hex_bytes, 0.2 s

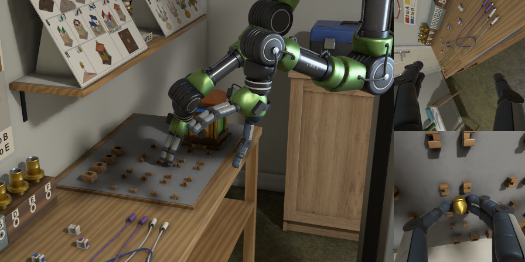R -86 758 1683, -31 95 -2, -26 -10 -96, 35, tips 0 -27 145, 12 25 147, -12 26 146. L 41 519 1220, -63 71 -31, 64 71 31, 126, tips 0 75 145, 12 -74 147, -12 -74 147. Base. Camera 790, 0 37 93, 100 0 0

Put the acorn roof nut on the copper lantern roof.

803802804800800800BA680081B8008007DE7FF8007E0800800800800800800800000800800800800800800800800800800800800
